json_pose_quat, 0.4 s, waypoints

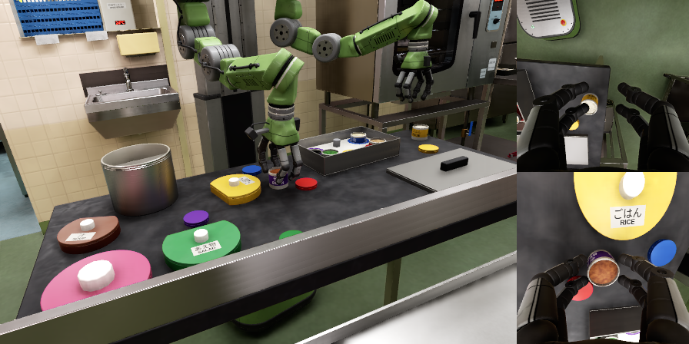R 501 -207 41, -16 1 -99, -99 3 16, 45, tips 19 -30 146, 18 31 147, -18 31 147, -18 -31 147. L 449 409 125, 0 0 -100, 14 99 0, 41, tips 19 29 146, 18 -28 146, -18 -29 146, -18 29 146. Base. Camera 1144 -657 376, -79 48 -39, 54 84 -7
{"right": {"position": [0.501, -0.207, 0.041], "rotation": [0.056, 0.693, -0.717, -0.058], "gripper": 0.045, "thumb": [0.019, -0.030, 0.146], "index": [0.018, 0.031, 0.147], "middle": [-0.018, 0.031, 0.147], "ring": [-0.018, -0.031, 0.147]}, "left": {"position": [0.449, 0.409, 0.125], "rotation": [0.001, 0.069, 0.998, 0.002], "gripper": 0.041, "thumb": [0.019, 0.029, 0.146], "index": [0.018, -0.028, 0.146], "middle": [-0.018, -0.029, 0.146], "ring": [-0.018, 0.029, 0.146]}, "base": [0.000, 0.000, 0.000]}

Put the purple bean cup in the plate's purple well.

{"right": {"position": [0.500, -0.207, 0.041], "rotation": [0.055, 0.693, -0.717, -0.057], "gripper": 0.028, "thumb": [0.018, -0.021, 0.146], "index": [0.018, 0.020, 0.147], "middle": [-0.018, 0.021, 0.147], "ring": [-0.018, -0.021, 0.147]}, "left": {"rotation": [0.000, 0.068, 0.998, 0.004], "thumb": [0.019, 0.028, 0.146], "middle": [-0.018, -0.028, 0.146]}, "base": [0.000, -0.001, 0.000]}
